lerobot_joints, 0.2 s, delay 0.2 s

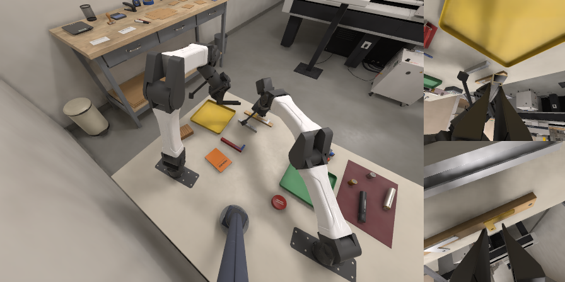R joints 43 69 27 48 112 50, 551 109 18, 65 10 -75, 16 95 26, 24. L joints -7 12 93 61 56 -65, 431 283 123, 27 -53 -81, 89 46 0, 12. Camera -98 35 633, 49 27 -83, 49 -87 0
{"right_j1.pos": 42.7, "right_j2.pos": 69.0, "right_j3.pos": 27.1, "right_j4.pos": 47.7, "right_j5.pos": 111.8, "right_j6.pos": 50.1, "right_grip.pos": 32, "left_j1.pos": -6.9, "left_j2.pos": 11.9, "left_j3.pos": 93.2, "left_j4.pos": 60.9, "left_j5.pos": 56.2, "left_j6.pos": -65.4, "left_grip.pos": 16}

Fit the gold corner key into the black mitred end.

{"right_j1.pos": 42.6, "right_j2.pos": 69.5, "right_j3.pos": 26.4, "right_j4.pos": 48.3, "right_j5.pos": 111.9, "right_j6.pos": 50.0, "right_grip.pos": 23, "left_j1.pos": -6.9, "left_j2.pos": 11.9, "left_j3.pos": 93.2, "left_j4.pos": 60.9, "left_j5.pos": 56.2, "left_j6.pos": -65.4, "left_grip.pos": 3}
